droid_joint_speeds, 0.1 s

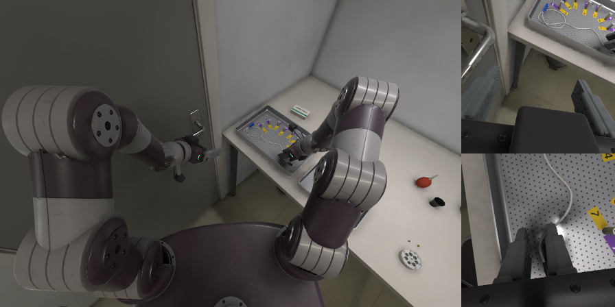R joints 28 37 23 105 84 25 35, 461 -293 43, 38 28 -88, 60 -80 0, 22. L joints -8 4 33 126 -46 -37 21, 432 37 189, 57 -52 -64, -63 -77 7, 94. Torso joints 752. Camera 13 -9 756, 55 -6 -83, -10 -99 0

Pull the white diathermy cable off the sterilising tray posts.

[0.05, -0.25, -0.49, 0.35, -0.82, 0.10, 0.87, 0.74, 0.00, 0.00, 0.00, 0.00, 0.00, 0.00, 0.00, 0.00, -0.001]
